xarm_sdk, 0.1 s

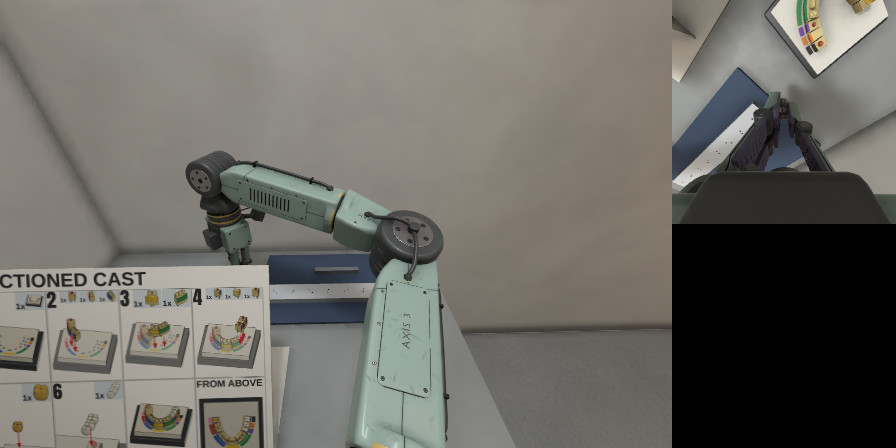R 668 297 87, 0 0 -100, 56 83 0, 8. Base. Camera 244 12 518, 83 12 -54, 14 -99 0
arm.set_servo_cartesian([667.7, 296.6, 86.7, 180.0, 0.2, 145.8])
arm.set_gripper_position(59)
base.move(0.0, 0.0, 0.0)

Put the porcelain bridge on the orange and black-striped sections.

arm.set_servo_cartesian([643.8, 337.7, 85.7, 180.0, 0.2, 155.8])
arm.set_gripper_position(0)
